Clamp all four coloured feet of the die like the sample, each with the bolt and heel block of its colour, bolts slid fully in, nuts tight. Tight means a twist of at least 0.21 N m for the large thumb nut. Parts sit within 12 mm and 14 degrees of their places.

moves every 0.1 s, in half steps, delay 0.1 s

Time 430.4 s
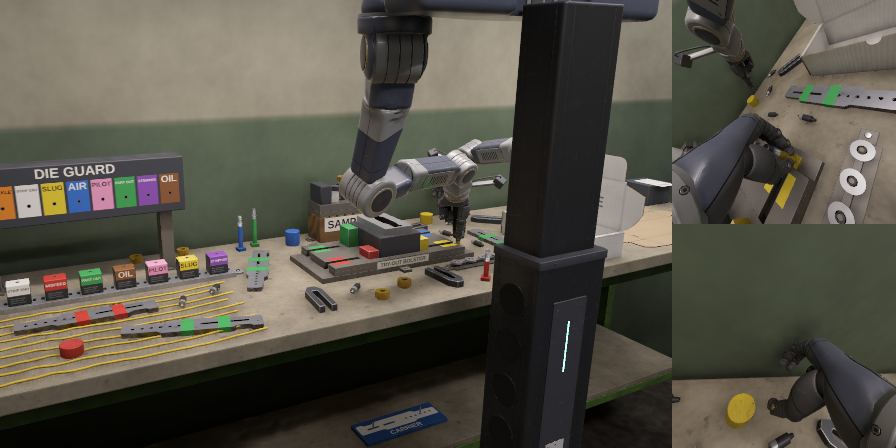C515 R582612726475594521503479598052t515514624i524581625m506580625r490540566l478539560e634558622 L583616640502600506486506401002t514462624i523446625m506443625r490457556l478458551e519568558

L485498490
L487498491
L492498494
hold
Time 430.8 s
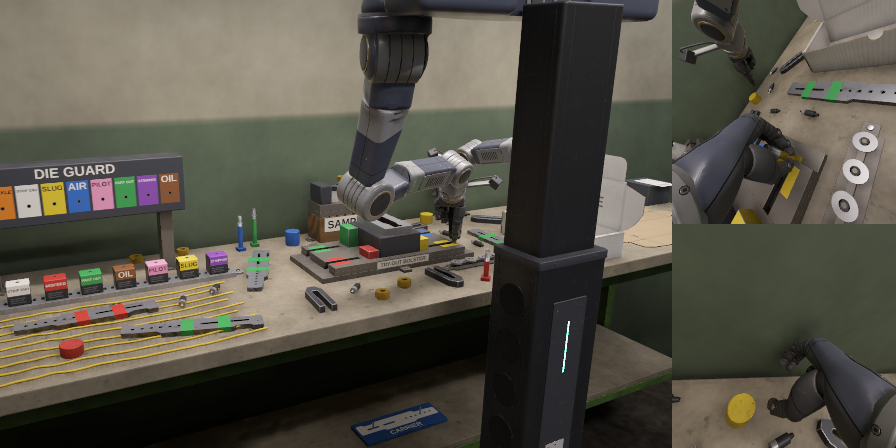C515 R582612726475594521503479598052t515514624i524581625m506580625r490540566l478539560e634558622 L580616638502600506486506401002t514462624i523446625m506443625r490457556l478458551e517569555

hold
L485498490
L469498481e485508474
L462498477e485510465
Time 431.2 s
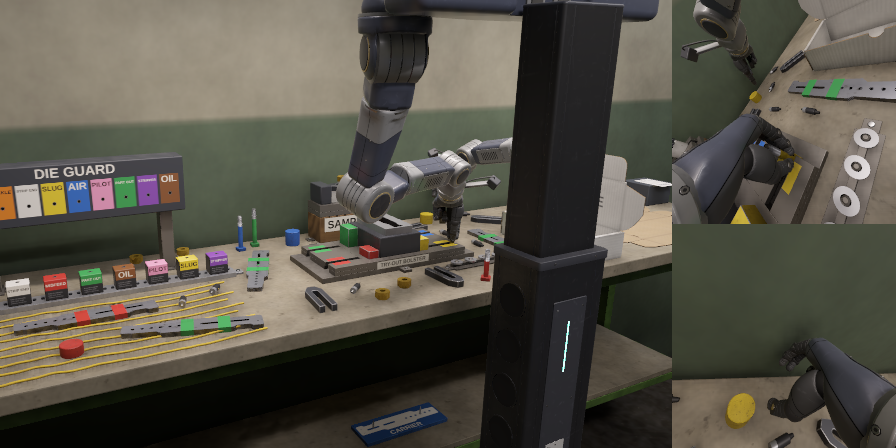C515 R582612726475594521503479598052t515514624i524581625m506580625r490540566l478539560e634558622 L578616637502600505486506401002t514462624i523446625m506443625r490457556l478458551e517570553

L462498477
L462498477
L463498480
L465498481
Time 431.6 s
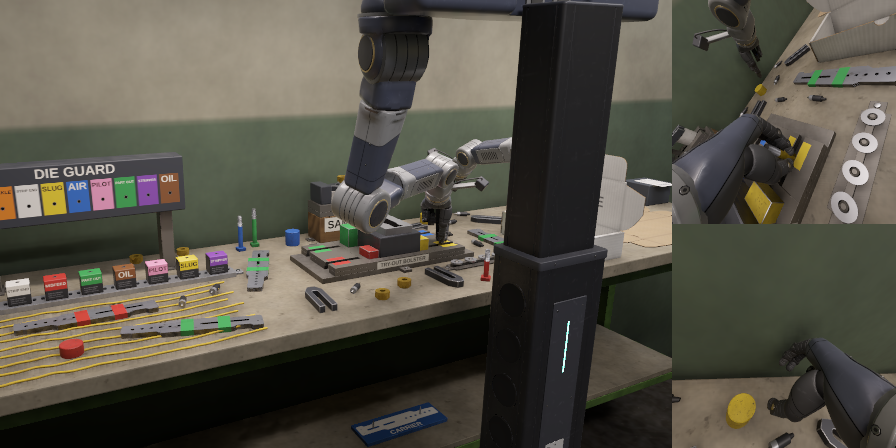C515 R582612726475594521503479598052t515514624i524581625m506580625r490540566l478539560e634558622 L571616633502600506486506401002t514462624i523446625m506443625r490457556l478458551e515573544

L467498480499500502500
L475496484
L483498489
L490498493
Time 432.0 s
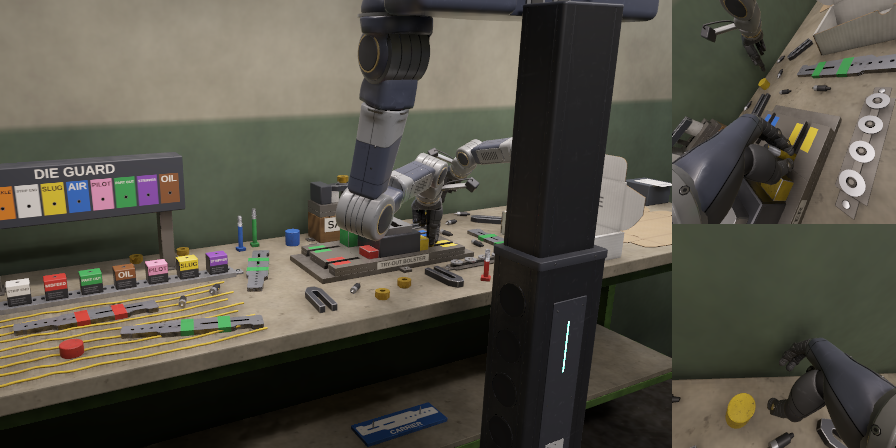C515 R582612726475594521503479598052t515514624i524581625m506580625r490540566l478539560e634558622 L564616629502600505486505401002t514462624i523446625m506442625r490457556l478458551e517574535

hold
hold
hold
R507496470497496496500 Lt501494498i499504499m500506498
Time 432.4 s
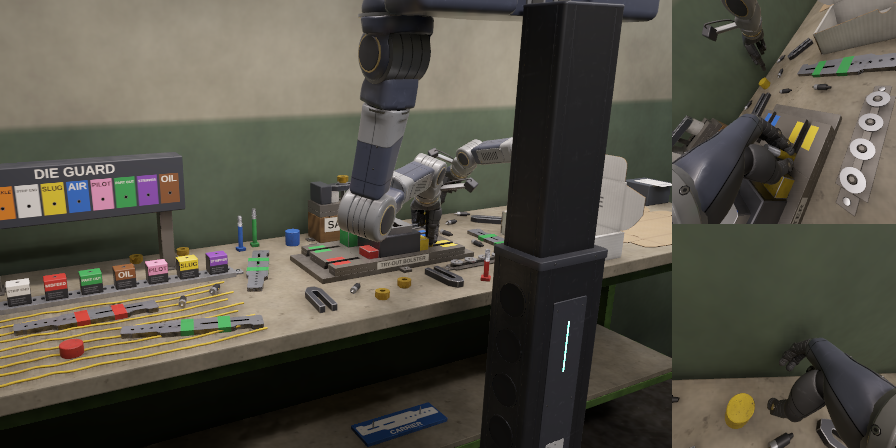C515 R582612726475594521503479598052t515514624i524581625m506580625r490540566l478539560e634558622 L563616629502600505486505401002t514461624i524446625m506442625r490457556l478458551e517575533

R516496441495490493500 Lt500498499i500501499m500502499
R523498415491482491500e545522445 Lt500501500i500499500m500499500
R521498407491476488500e547516446 L497494496t499502500i500498500m500498500
R503498422490466481500 L496470498t500503500i500497500m500497500
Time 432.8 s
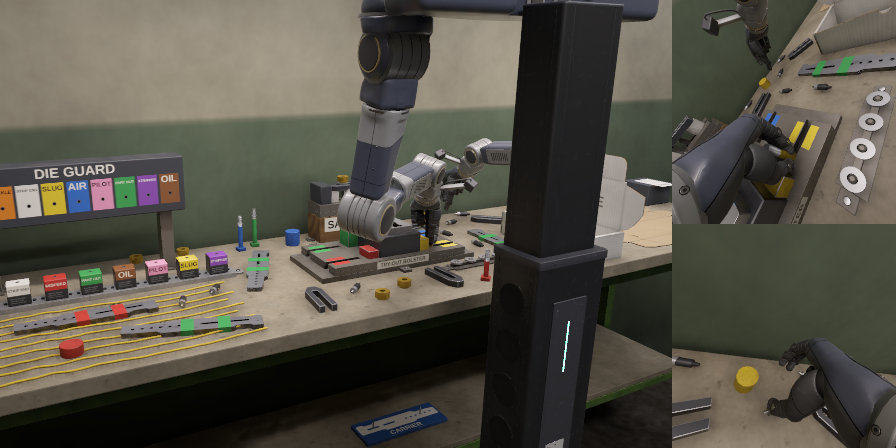C515 R586612713478597514492484598052t515514624i524581625m506580625r490540566l478539560e640562615 L563616629502600505486505401005t515462624i524444626m506440626r490457556l478458551e517575533

R477498454486458475500 L498440499t500505500i500497499m500496499
R451500507486458475500 L498422499t500509500i499490499m500491499r500501504l501502503
R434500551490464476500 L493416501i499490500m500494500l500501504
R438496560495474484500 L464432503500494500500t500506500i500494500r500502506l501502505
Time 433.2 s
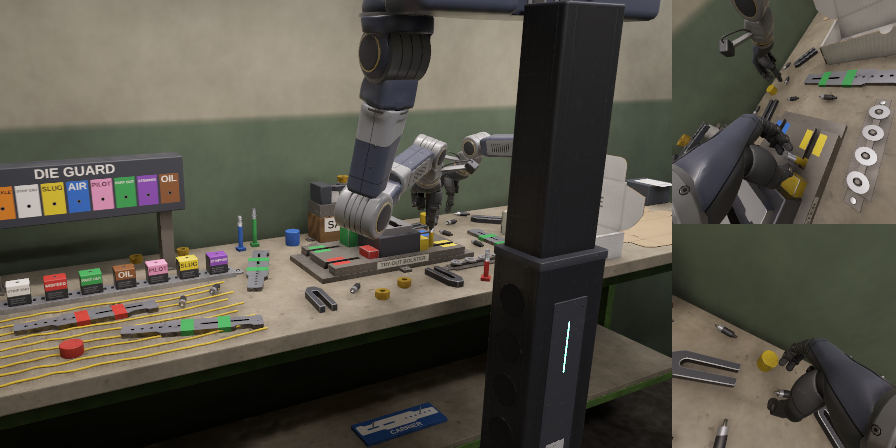C515 R582612706491600503466494594052t515514624i524581625m506580625r490540566l478539560e644557619 L563605629501600505486506401016t514468624i524439625m506435625r490458556l478458551e516574537

R456494544499484490500 L429456505500488500500r500501503l500501502
R478494520500492496500 L404480505500484500500m500501500r500500502l500500502
R494494503 L395494505498482499500r500500502l500500502
L390502507497482501500e491500486
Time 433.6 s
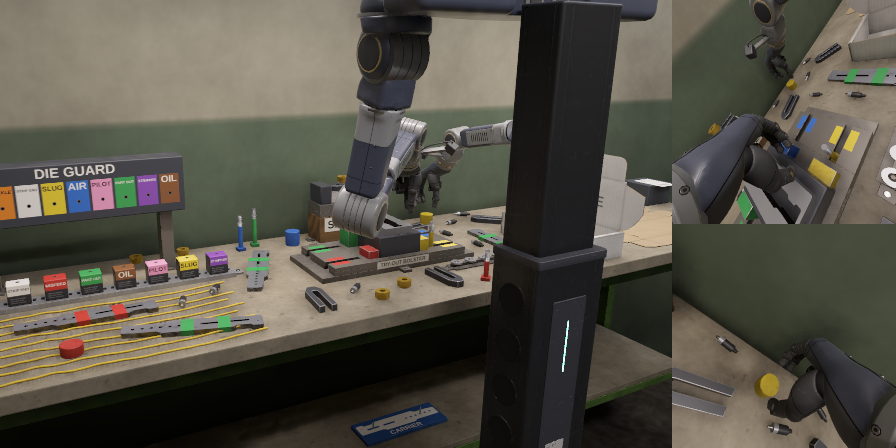C515 R572612716500600500453501588052t515514624i524581625m506580625r490540566l478539560e634548633 L546594631501600505495505400026t514473624i524433625m506433625r490459562l478460556e515574536

L388502510499482502500r500500502l501500502e486498492
L387504512499480502500r500500502
L387502512497480501500r500500502
L390500511498480499500l500501501
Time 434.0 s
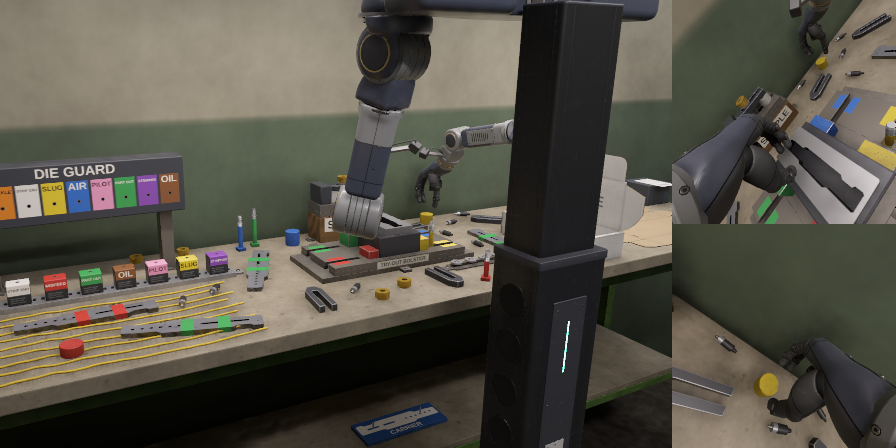C515 R572612716500600500453500588052t515514624i524581625m506580625r490540566l478539560e634548633 L522595633500600504510504401026t514473624i524433625m506433625r490459565l479460558e513574533

L391502509500480500500
L389502508499482502500
L389500508499482502500
L390500511500480500500
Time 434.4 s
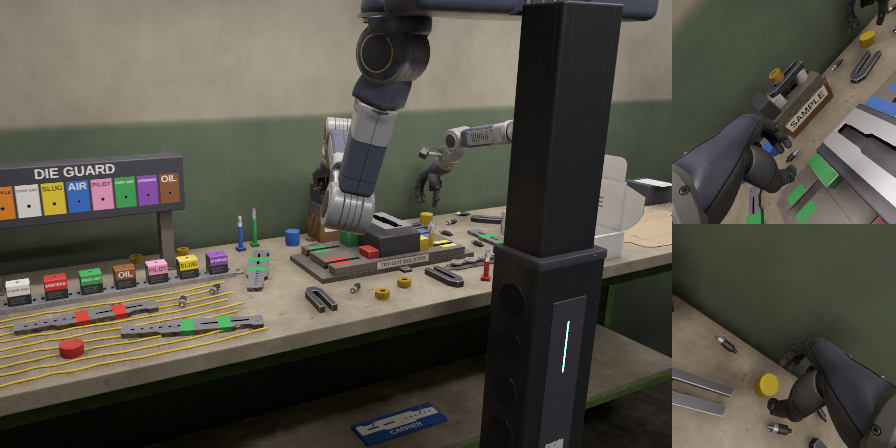C515 R572612716500600500453500588052t515514624i524581625m506580625r490540566l478539560e634548633 L501596636500600503522503403026t514473624i524433625m506433625r490459565l478461559e508573535

L390502511500480500500
L390502511498480499500
L391500509497480501500
L389500508499482502500e451472524
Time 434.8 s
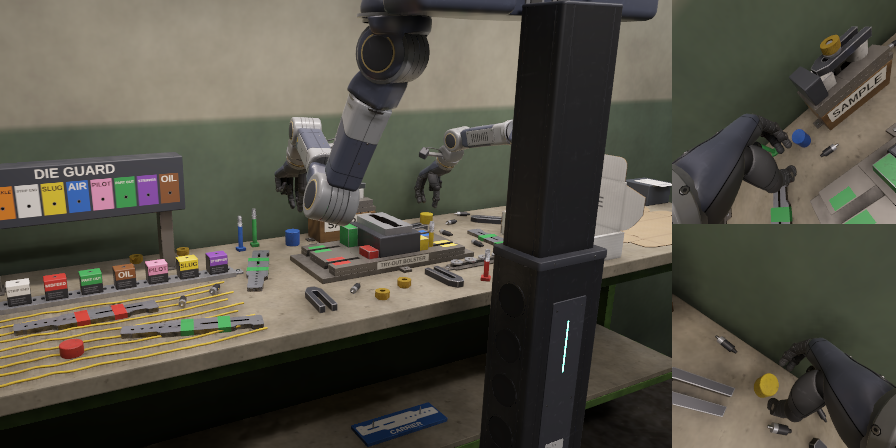C515 R572612716500600500453500588052t515514624i524581625m506580625r490540566l478539560e634548633 L474596639500600501538501408026t514473624i524433625m506433625r490459565l478461559e500569540

L388500510500482500500
L390500511500480500500
L395500509500480500500
L415502506499484502500
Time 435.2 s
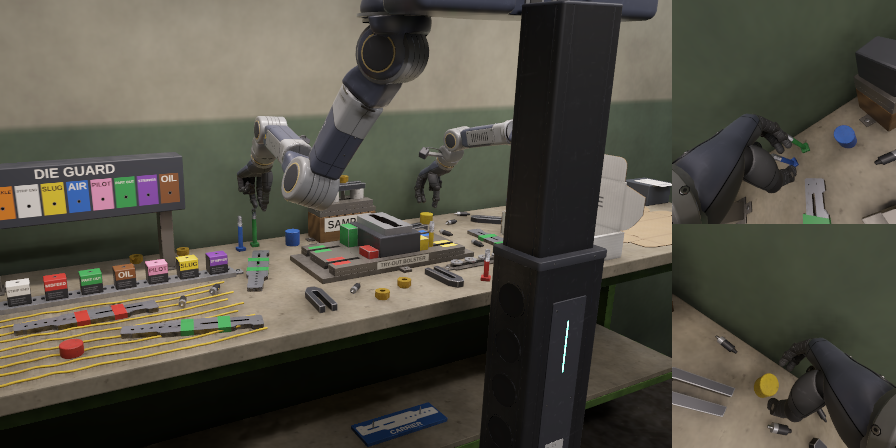C515 R572612716500600500453500588052t515514624i524581625m506580625r490540566l478539560e634548633 L449597641500600500551500414026t514473624i524433625m506433625r490459565l478461559e490563546

L438500505499490502500
L467498503502494501500
hold
hold
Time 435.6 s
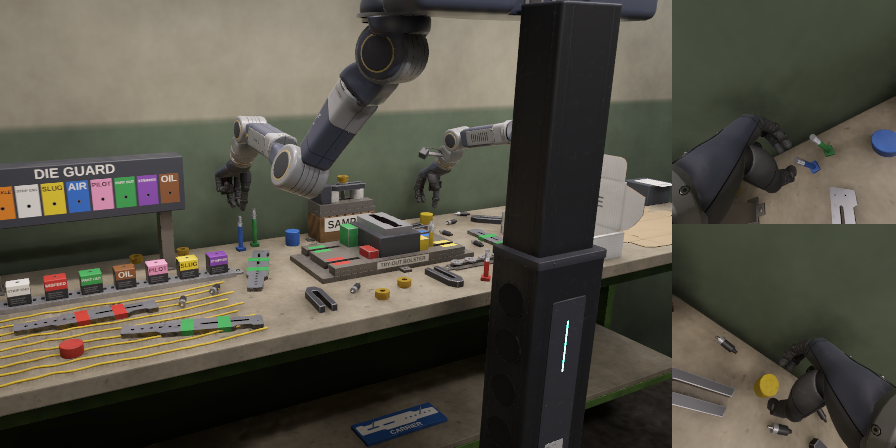C515 R572612716500600500453500588052t515514624i524581625m506580625r490540566l478539560e634548633 L437597642500600500557500418026t514473624i524433625m506433625r490459565l478461559e485557550

hold
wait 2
R499498497
R500496496 L504500497
hold
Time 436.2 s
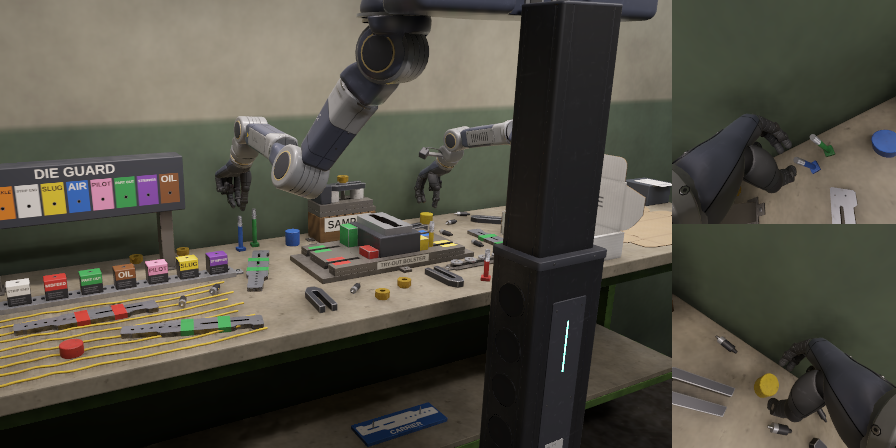C515 R572612716500600500453500588052t515514624i524581625m506580625r490540566l478539560e634548633 L438597642500600500557500418026t514473624i524433625m506433625r490459565l478461559e485558550

hold
hold
R499524497
R498548499
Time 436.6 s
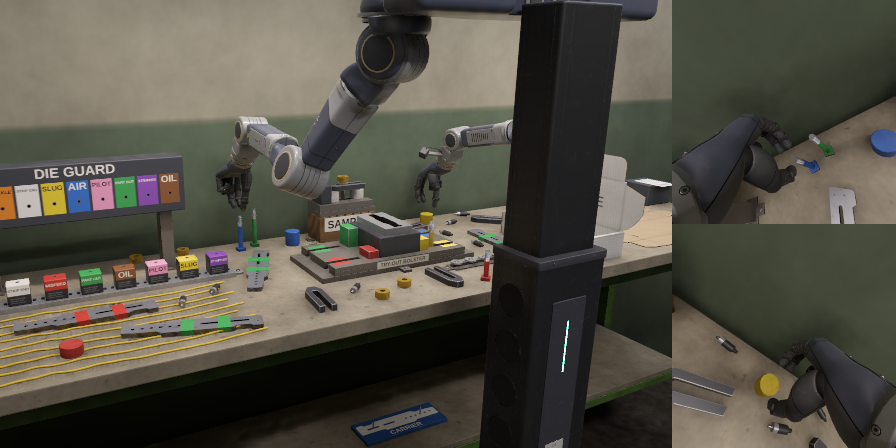C515 R572611716500600500453500588052t515514624i524581625m506580625r490540566l478539560e634548633 L438597642500600500557500418026t514473624i524433625m506433625r490459565l478461559e485558550

R498552499
R501542498
R500524496
hold
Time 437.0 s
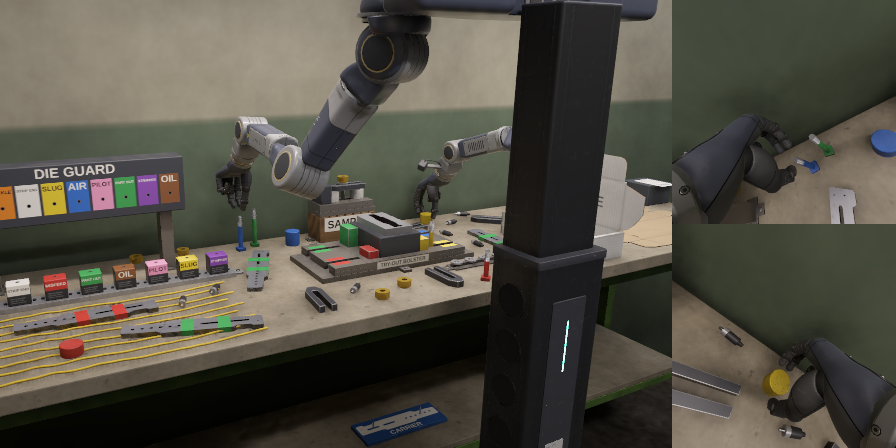C515 R572622716500600500453500588052t515514624i524581625m506580625r490540566l478539560e629550632 L438597642500600500557500418026t514473624i524433625m506433625r490459565l478461559e485558550

R501498498
hold
hold
Rt500504500i500496500m500496500
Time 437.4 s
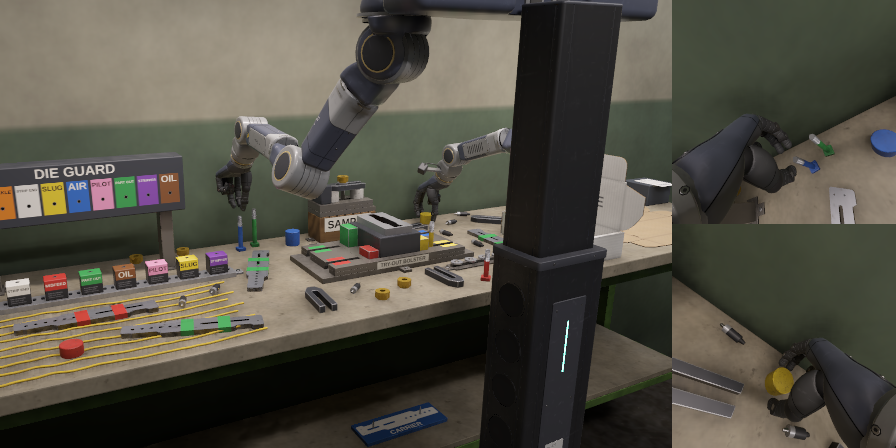C515 R572623716500600500453500588052t515514624i524581625m506580625r490540566l478539560e629550632 L438597642500600500557500418026t514473624i524433625m506433625r490459565l478461559e485558550

Rt500505500i500495500m500495500
Rt500505500i500495500m500495500
Rt500504500i500495500m500495500
Rt500504500i500495500m500495500
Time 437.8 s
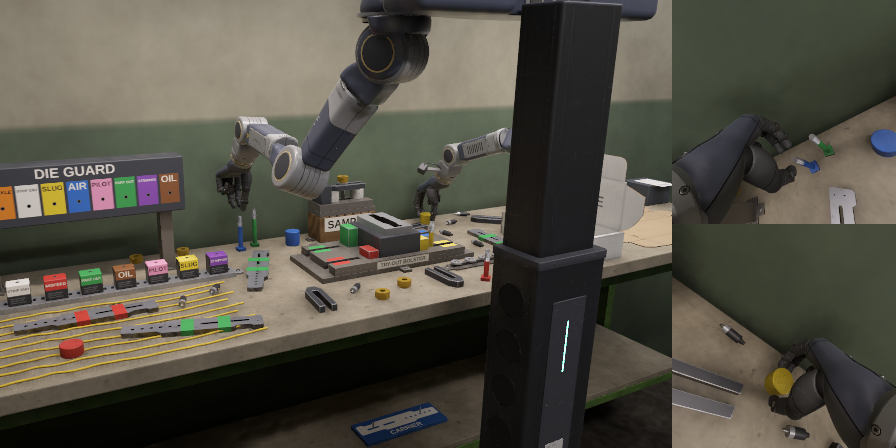C515 R572623716500600500453500588042t515518624i524575625m506575625r490540566l478539560e629550632 L438597642500600500557500418026t514473624i524433625m506433625r490459565l478461559e485558550

Rt500504500i500495500m500495500
Rt500504500i500495500m500501500
Rt500503499i500498499m500498499
Rt501512497i499495498m500494498r500500498l501500498
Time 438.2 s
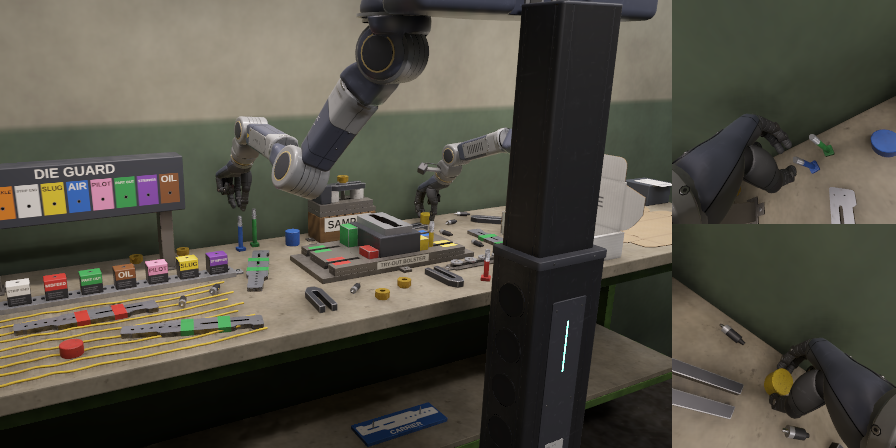C515 R572623716500600500453500588036t515521625i524571626m506572625r490540566l478539560e629550632 L438597642500600500557500418026t514473624i524433625m506433625r490459565l478461559e485558550

Rt501516496i499493498m500492498r500500497
Rt501514497l501501497
R499494497t501514497i499493499r500500497
R499484497r500500497l501500498e505492507
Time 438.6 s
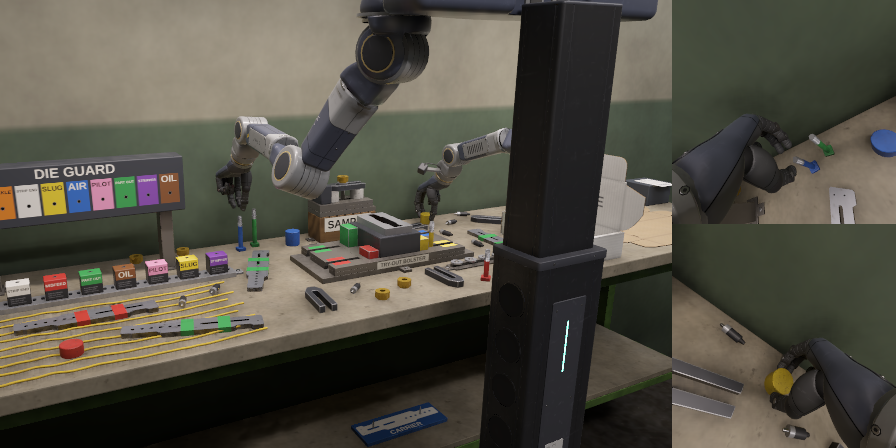C515 R572623716500600500453500588034t515522624i524571625m506571625r490540563l479540557e629550632 L438597642500600500557500418026t514473624i524433625m506433625r490459565l478461559e485558550

R500468496r500500497l500500498
R502444492t501516496i499492498m500492497r500500497l500500498
R501428480500502500500t501519495i499490498m500491497l500500498
R502444446500504500500t502521495i499489498m499490497r500501497l500501498
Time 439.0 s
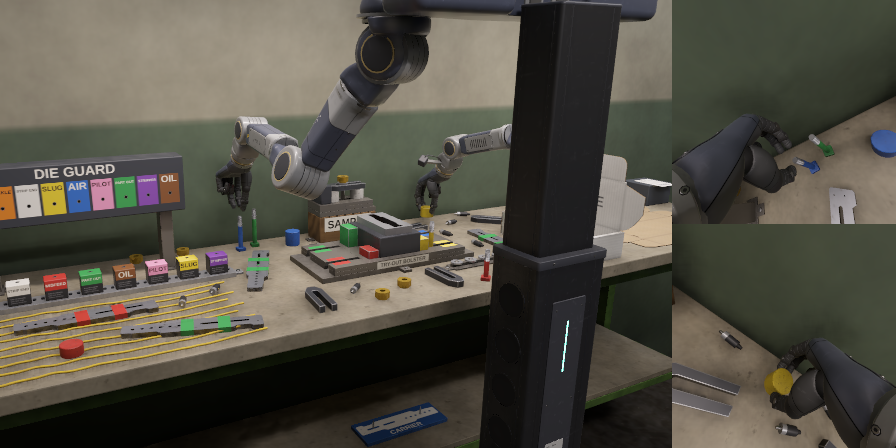C515 R572615715500600500453500588033t515523624i524571625m506571625r490540560l479540554e633549632 L438597643500600500557500418026t514473624i524433625m506433625r490459565l478461559e485558550

R502472408500508500500l500501498
R501488392500510500500l500501498e537544436
R500488391500510500500t502520495m500490497r499501498e527542433
R501490392498510499500e516544427
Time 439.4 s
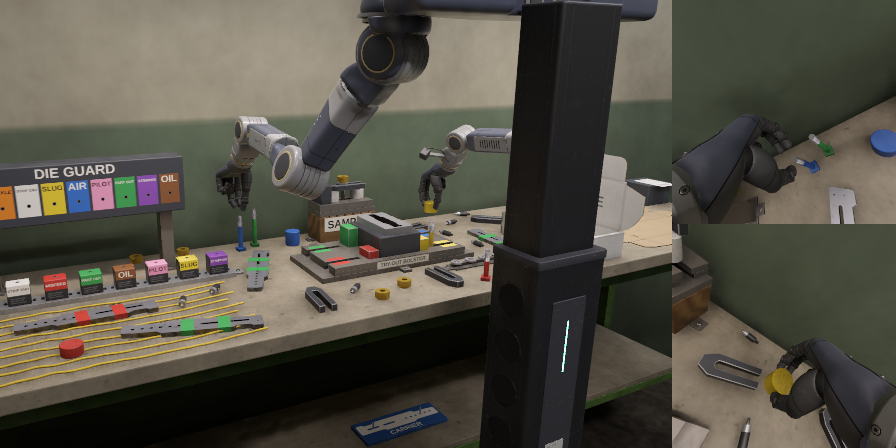C515 R572609700500600501458499591033t515523624i524571626m505571625r491541557l479541552e642556622 L438597642500600500557500418026t514473624i524433625m506433625r490459565l478461559e485558550

R501490392498510499500e509546421
R501490392498508499500e501542414
R502490390498508499500e493540408
R500492394498508499500e488534405
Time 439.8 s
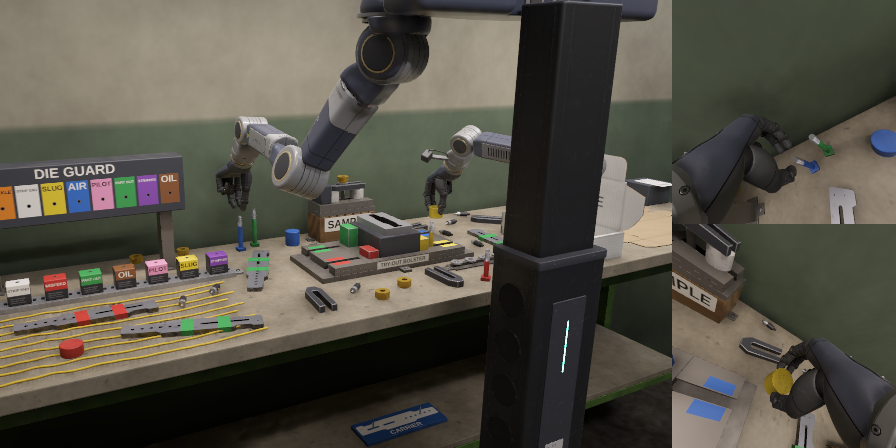C515 R573607674500600500466500594033t515523624i524571626m506571625r490542556l478541551e644566604 L438597642500600500557500418026t514473624i524433625m506433625r490459565l478461559e485558550

R500492398500508500500e494522415
R499488400500508500500e527498458
R500490398498508499500e562474508
R503498397498508499500e568462539
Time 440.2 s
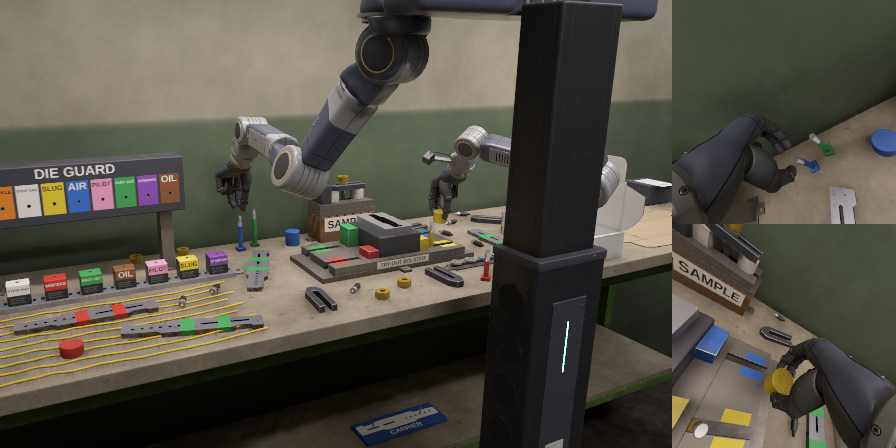C515 R573605652499600501472499596033t515523624i524571626m506571625r490542556l478541551e646570587 L438597642500600500557500418026t514473624i524433625m506433625r490459565l478461559e485558550

R506508401498508499500e554462552
R505524428496506498500e530472541
R502540467e510488519
R500534491498500499500
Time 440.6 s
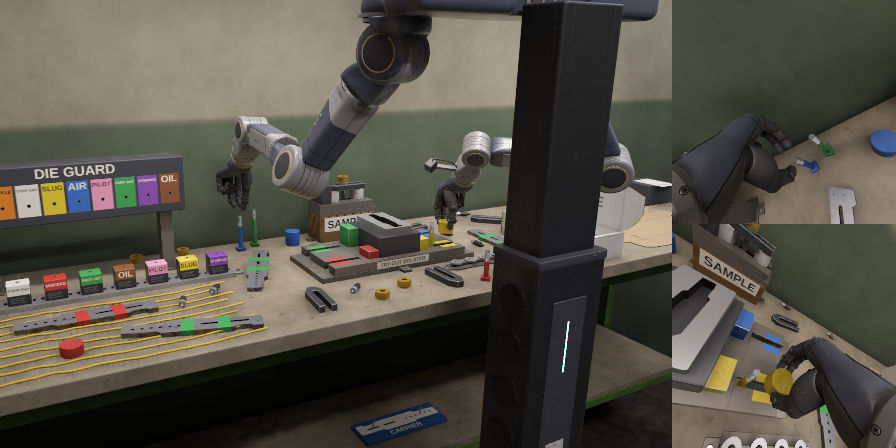C515 R573608635500600501478499597033t515523624i524570626m506571625r490542556l478541551e658562595 L438597642500600500557500418026t514473624i524433625m506433625r490459565l478461559e485558550

R499514497
R502502496
hold
hold
